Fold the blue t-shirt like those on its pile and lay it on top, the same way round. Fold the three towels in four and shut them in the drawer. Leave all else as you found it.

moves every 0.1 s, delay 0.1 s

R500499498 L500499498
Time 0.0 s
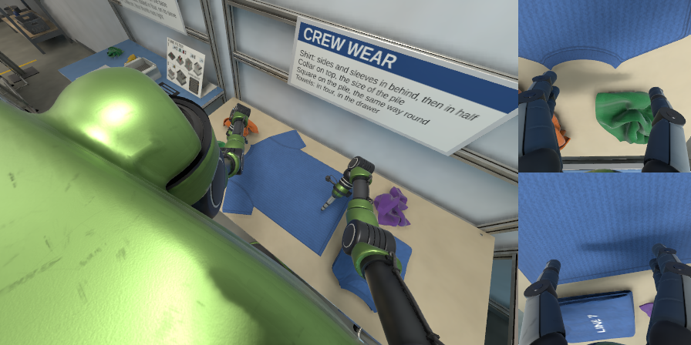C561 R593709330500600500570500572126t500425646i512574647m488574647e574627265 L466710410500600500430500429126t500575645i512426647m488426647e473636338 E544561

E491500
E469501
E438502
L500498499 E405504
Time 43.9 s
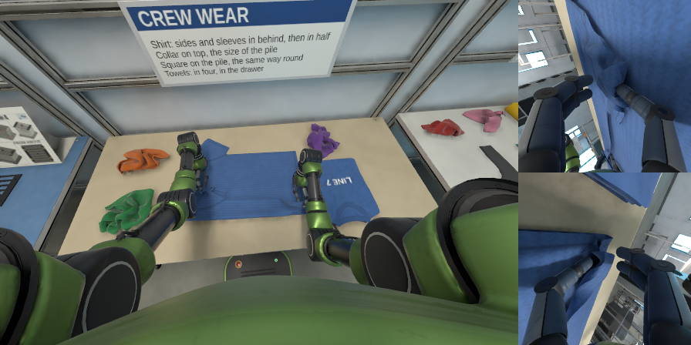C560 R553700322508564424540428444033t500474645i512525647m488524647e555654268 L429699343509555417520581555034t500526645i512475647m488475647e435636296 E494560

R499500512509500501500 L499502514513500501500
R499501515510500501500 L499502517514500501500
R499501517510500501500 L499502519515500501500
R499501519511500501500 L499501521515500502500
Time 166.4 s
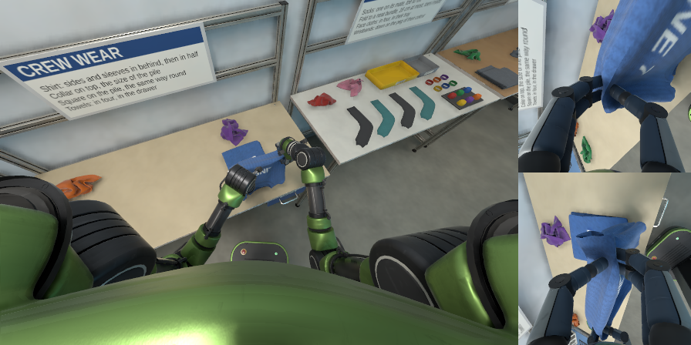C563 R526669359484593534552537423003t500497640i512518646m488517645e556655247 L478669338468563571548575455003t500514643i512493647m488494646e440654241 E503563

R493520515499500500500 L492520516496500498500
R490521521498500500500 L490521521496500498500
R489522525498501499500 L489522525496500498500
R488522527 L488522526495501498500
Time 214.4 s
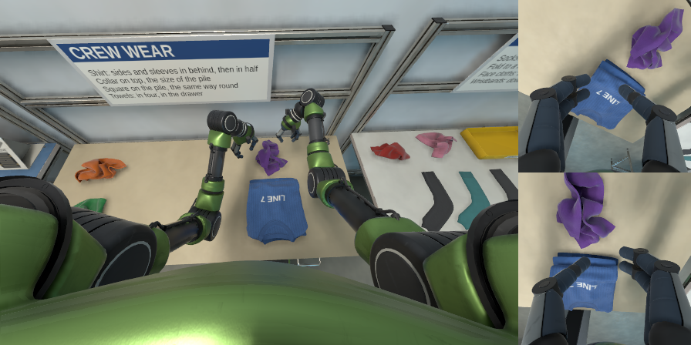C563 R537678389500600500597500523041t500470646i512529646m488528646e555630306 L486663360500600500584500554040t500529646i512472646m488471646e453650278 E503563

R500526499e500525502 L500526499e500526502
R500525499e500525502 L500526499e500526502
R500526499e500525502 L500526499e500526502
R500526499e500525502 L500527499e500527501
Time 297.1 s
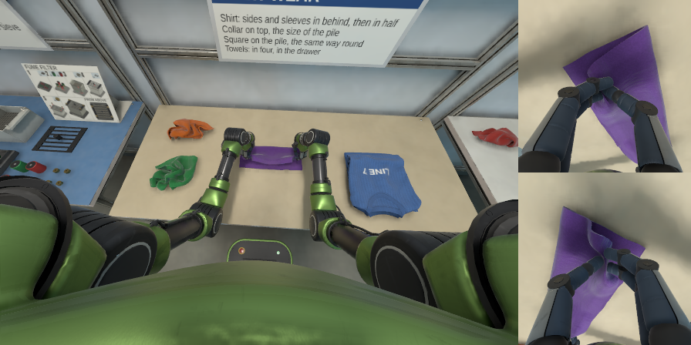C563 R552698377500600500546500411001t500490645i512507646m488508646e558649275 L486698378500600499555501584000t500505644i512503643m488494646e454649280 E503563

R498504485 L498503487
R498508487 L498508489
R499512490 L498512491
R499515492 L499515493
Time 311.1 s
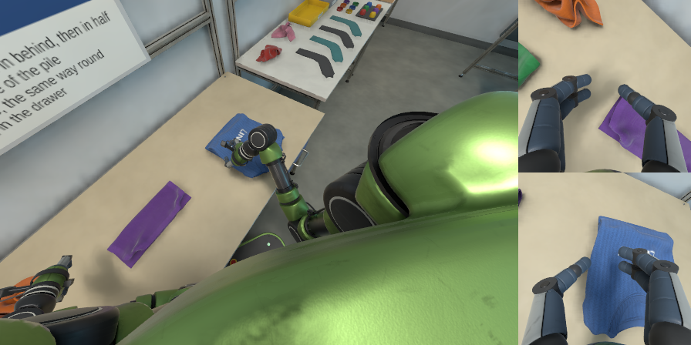C563 R471655354450568554538461584039t500472645i512528647m488528646e542655275 L349657239444582510500487599038t500528645i512473646m488473646e456654222 E474563

R539504518518494496500
R540504517518493495500
R542504518518494493500
R544504518516494491500
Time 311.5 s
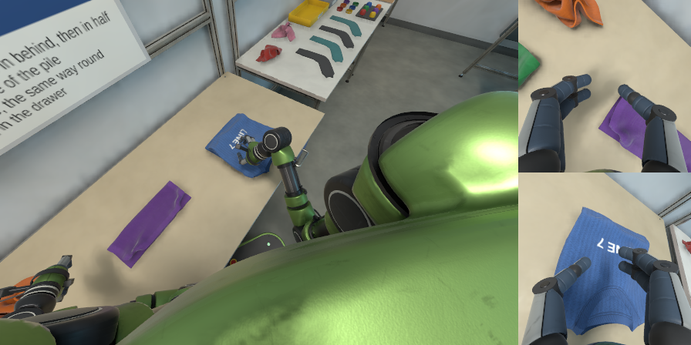C563 R483656360448558563530443577039t500472645i512528647m488528646e546655269 L349657239444582510500487599038t500528645i512473646m488473646e456655222 E474563

R547504519515495490500
R550504519514495488500
R553505519513495487500
R556505519513496487500
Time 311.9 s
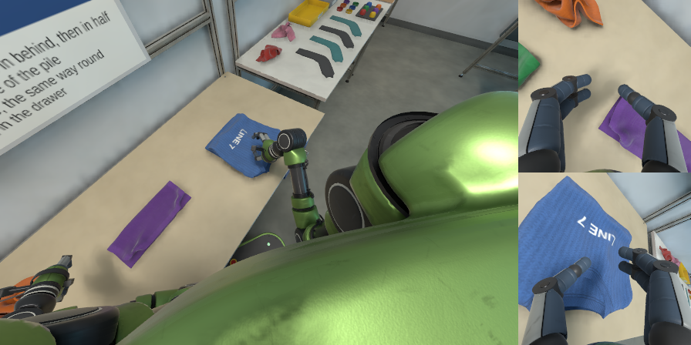C563 R499657367450552569517428567039t500472645i512528647m488528646e546655265 L349657239444582510500487599038t500528645i512473646m488473646e456655222 E474563

R557506518513496487500
R558506517513496487500
R558506515514495486500
R558507513514495486500
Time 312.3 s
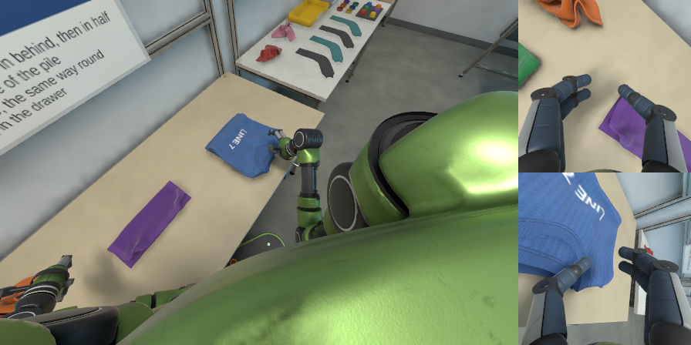C563 R517659373454548574503417556039t500472645i512528647m488528646e546655264 L349657239444582510500487599038t500528645i512473646m488473646e455655222 E474563

R556508511514495486500
R555510509513495487500
R553511506510494489500
R552513504507492492500
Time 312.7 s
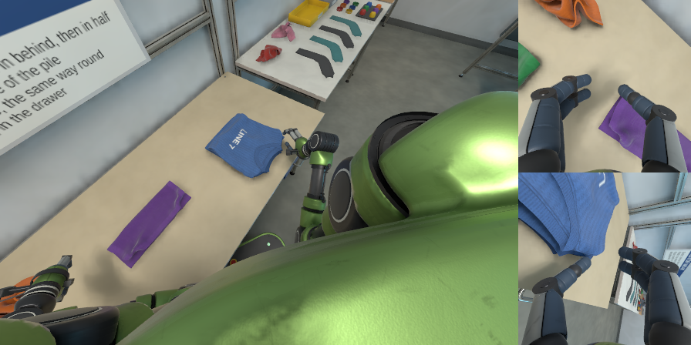C563 R534662377455544578489411543039t500472645i512528647m488528646e544655263 L349657239444582510500487599038t500528645i512473646m488473646e455655222 E474563

R551515502504490494500
R551518501502488495500
R550521500501488496500
R549523499501488496500
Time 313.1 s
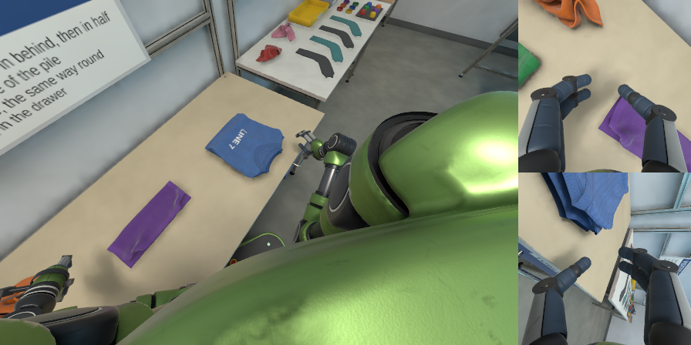C563 R553667378449543575476410535039t500472645i512528647m488528646e544655267 L349657239444582510500487599038t500528645i512473646m488473646e455655222 E474563

R546524497501488497500
R542525496501489497500
R538526495501489496500
R534526495500489496500
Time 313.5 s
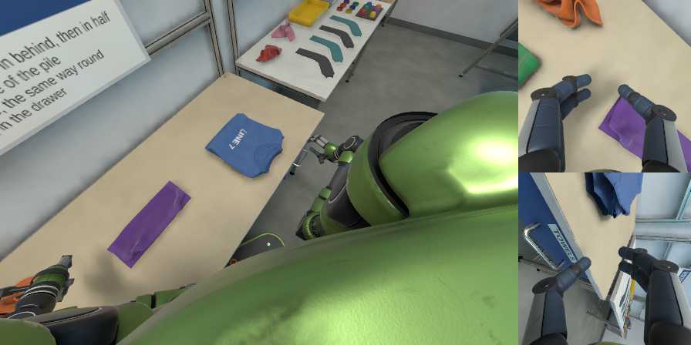C563 R566675378441543568469410531039t500472645i512528647m488528646e548655274 L349657239444582510500487599038t500528645i512473646m488473646e455654222 E474563

R529525494499490497500
R525524494499491498500
R522524494498492499500
R520525494497493499500
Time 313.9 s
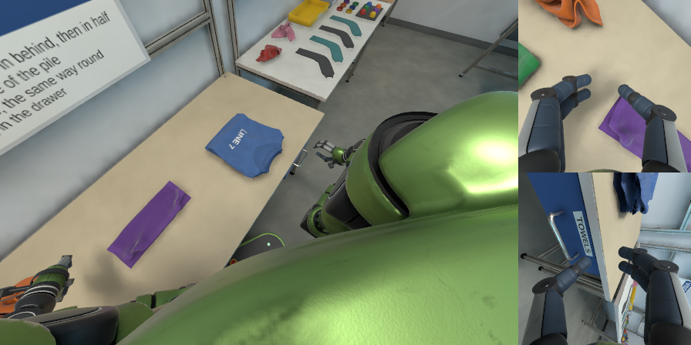C563 R576683376435545561463411527039t500472645i512528647m488528646e553654280 L349657239444582510500488599038t500528645i512473646m488473646e455654222 E474563

R518524495497493499500
R515525495496493499500
R514524496497494499500
R512523496497494499500
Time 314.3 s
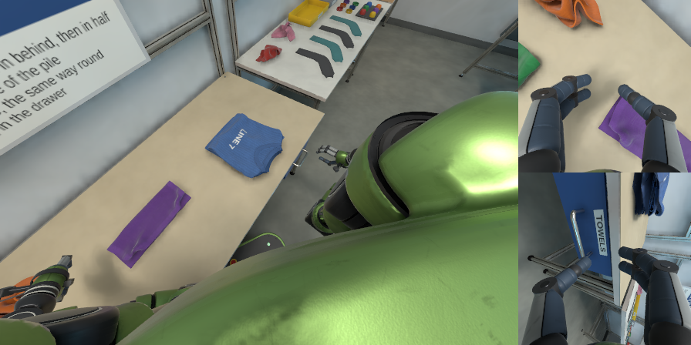C563 R582693374430548553460412526039t500472645i512528647m488528646e557653284 L349657239444582510500488599038t500528645i512473646m488473646e455655222 E474563

R510522496497494500500
R508520496497495500500
R505514497
hold
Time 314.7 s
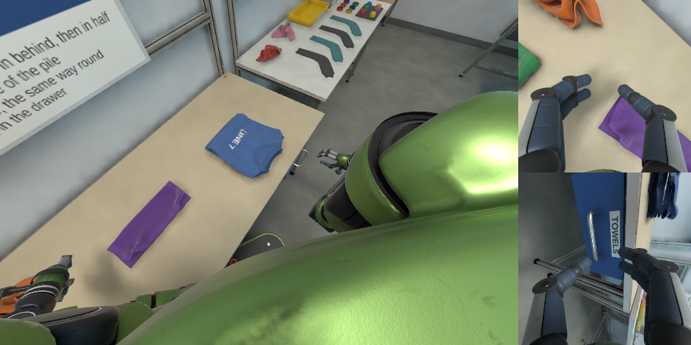C563 R585700373426549546458413526039t500472645i512528647m488528646e561652287 L349657239444582510500488599038t500528645i512473646m488473646e455654222 E474563

R501502498500499499500
hold
hold
hold
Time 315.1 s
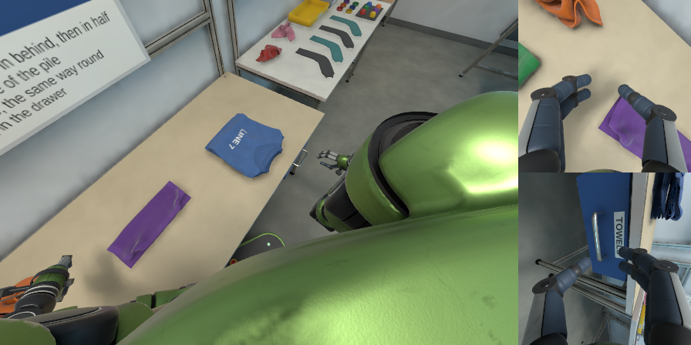C563 R586701373426550545457413526039t500472645i512528647m488528646e562652288 L349657239444582510500488599038t500528645i512473646m488473646e455654222 E474563

R496505503t500502500i500498500m500498500
R492510506t500509498i500493499m500493499
R489516508t500503500i500497500m500498500
R487518510t500511497i500491498m500491498
R485520511t500497501i500502500m500502500
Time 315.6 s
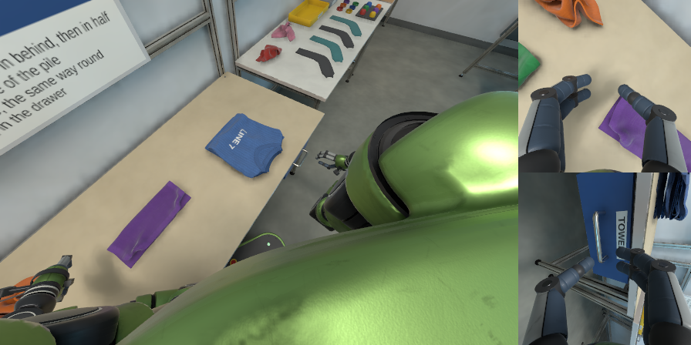C563 R584704374426550545457413526029t500477644i512524646m488524646e562651289 L349657239444582510500488599038t500528645i512473646m488473646e455654222 E474563

R484520512m500502501
R483520511
R483519511i500502501
R482517510m500501500
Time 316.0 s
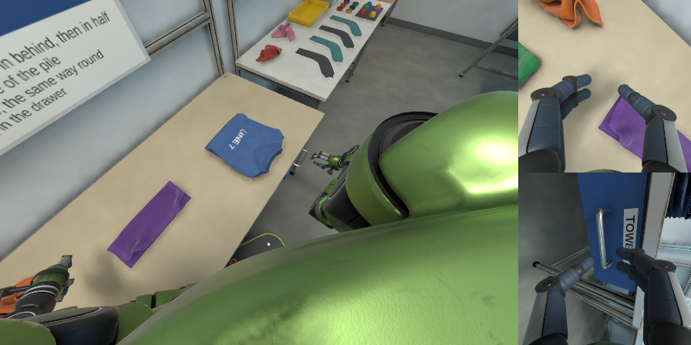C563 R579711378426550545457413526032t500475645i512524646m488524647e561651290 L349657239444582510500488599038t500528645i512473646m488473646e455654222 E474563

R483515510
R483513510
R484512509
R485510508
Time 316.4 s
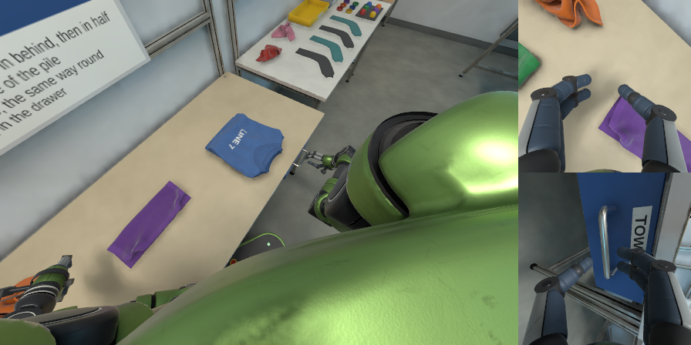C563 R573717382426550545457413526034t500474645i512525647m488525647e560651292 L349657239444582510500488599038t500528645i512473646m488473646e455654222 E474563

R487508507
R488506506
R490504505
R494502504
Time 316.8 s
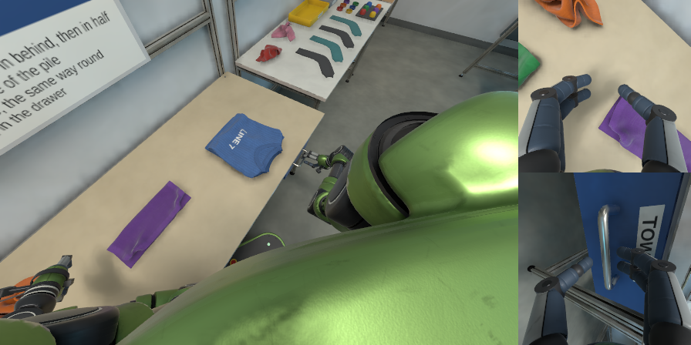C563 R568720385426550545457413526034t500474645i512525647m488525647e560651294 L349657239444582510500488599038t500528645i512473646m488473646e455654222 E474563

R497500502
hold
hold
hold
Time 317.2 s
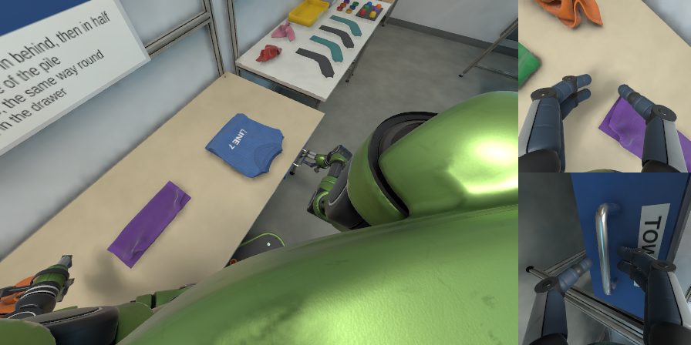C563 R567721386426550545457413526034t500474645i512525647m488525647e560651294 L349657239444582510500488599038t500528645i512473646m488473646e455654222 E474563

Rt500504500i500495500m500495500
hold
Rt500504500i500495500m500495500
Rt500504500i500495500m500495500
Rt500504500i500495500m500495500
